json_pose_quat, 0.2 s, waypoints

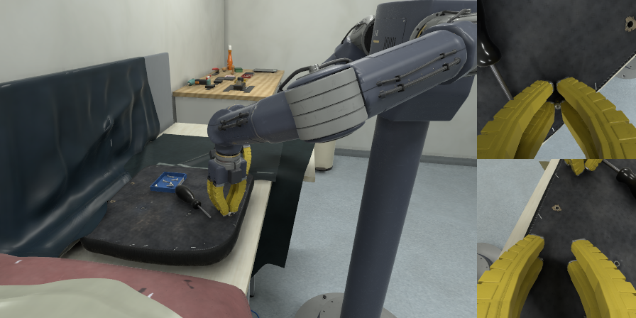R 521 3 95, 1 77 -64, 100 1 2, 31. L 553 191 83, 3 -4 -100, -86 -51 0, 3. Camera 548 957 563, -3 -92 -39, -100 3 1
{"right": {"position": [0.521, 0.003, 0.095], "rotation": [0.294, -0.633, -0.647, -0.307], "gripper": 0.031}, "left": {"position": [0.553, 0.191, 0.083], "rotation": [0.010, 0.867, -0.497, 0.021], "gripper": 0.003}}

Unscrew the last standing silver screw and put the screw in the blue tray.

{"right": {"position": [0.521, 0.003, 0.089], "rotation": [0.296, -0.636, -0.645, -0.303], "gripper": 0.030}, "left": {"position": [0.557, 0.198, 0.078], "rotation": [0.006, 0.968, -0.249, 0.024], "gripper": 0.000}}
